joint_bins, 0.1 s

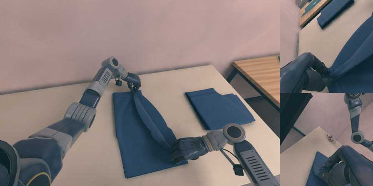R joints 93 38 -106 103 100 -92 -90, 257 -116 880, -15 42 -89, -30 84 45, 0, tips 14 36 125, 21 50 126, 6 51 127, -13 47 122, -28 49 109. L joints 10 56 -24 35 55 -75 -71, 638 119 847, 0 0 -100, -33 94 0, 0, tips 16 -38 125, 22 -54 127, 4 -53 125, -12 -47 122, -27 -49 109. Torso joints 606. Base. Head 8 50. Camera 110 10 1463, 64 9 -77, 14 -99 0

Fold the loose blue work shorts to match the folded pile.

128 129 127 126 126 128 125 0 128 128 128 128 128 128 128 128 128 128 128 128 128 128 128 127 128 128 126 128 129 127 0 128 128 128 128 128 128 128 128 128 128 128 128 128 128 128 128 128 128 128 128 128
